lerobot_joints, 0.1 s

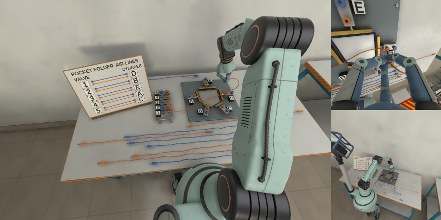R joints 13 46 77 -24 54 123, 568 -223 955, -7 -34 -94, -50 -80 33, 2, tips 0 -6 142, 10 2 144, -10 2 145. Torso joints 315. Base. Head -5 60. Camera 35 204 1551, 50 -4 -87, -9 -100 0
{"j1.pos": 13.0, "j2.pos": 46.1, "j3.pos": 77.1, "j4.pos": -24.2, "j5.pos": 54.3, "j6.pos": 122.6, "grip.pos": 1, "thumb_x.pos": 0.0, "thumb_y.pos": -6.0, "thumb_z.pos": 142.0, "index_x.pos": 9.9, "index_y.pos": 2.3, "index_z.pos": 144.1, "middle_x.pos": -10.2, "middle_y.pos": 1.6, "middle_z.pos": 144.8, "t1.pos": 315.4, "forward.pos": 0.0, "left.pos": 0.0, "turn_left.pos": 0.0, "pan.pos": -5.0, "tilt.pos": 59.9}

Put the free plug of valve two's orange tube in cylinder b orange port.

{"j1.pos": 5.8, "j2.pos": 42.5, "j3.pos": 87.5, "j4.pos": -36.2, "j5.pos": 58.2, "j6.pos": 137.4, "grip.pos": 0, "thumb_x.pos": 0.0, "thumb_y.pos": -0.3, "thumb_z.pos": 139.0, "index_x.pos": -6.5, "index_y.pos": -3.8, "index_z.pos": 134.2, "middle_x.pos": 8.3, "middle_y.pos": -4.3, "middle_z.pos": 133.8, "t1.pos": 315.3, "forward.pos": 0.0, "left.pos": -0.1, "turn_left.pos": 0.0, "pan.pos": -5.0, "tilt.pos": 59.9}
